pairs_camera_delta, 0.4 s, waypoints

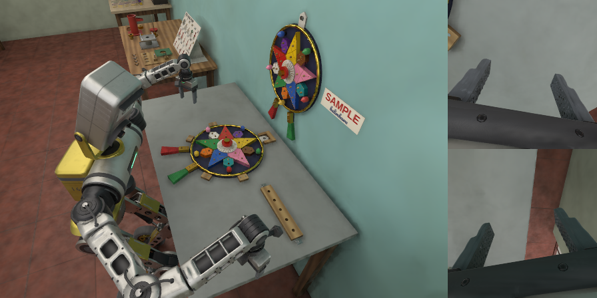R 75 352 785, 0 71 70, 62 55 -56, 80. L -192 -275 1380, 0 71 70, -81 -41 42, 80. Base. Camera 900, 0 -71 -70

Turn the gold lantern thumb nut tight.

done
